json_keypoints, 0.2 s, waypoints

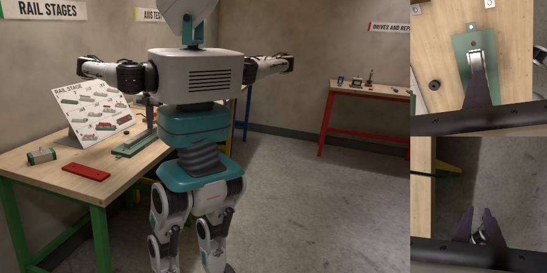R 405 -414 122, 0 0 -100, -77 -64 0, 22. L 432 45 62, 0 0 -100, -79 -62 0, 0. Base. Camera -895 511 588, 79 -48 -38, -50 -86 5
{"right": {"points": [405.2, -414.3, 242.1, 421.3, -400.7, 122.1, 388.6, -427.7, 122.1]}, "left": {"points": [431.6, 44.9, 182.2, 423.8, 38.8, 62.2, 439.6, 51.2, 62.2]}, "base": [0.0, 0.0, 0.000]}

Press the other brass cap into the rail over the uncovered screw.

{"right": {"points": [404.9, -415.2, 241.9, 421.6, -401.4, 122.0, 388.8, -428.3, 121.9]}, "left": {"points": [431.6, 44.8, 160.2, 423.9, 38.8, 40.2, 439.5, 51.3, 40.2]}}
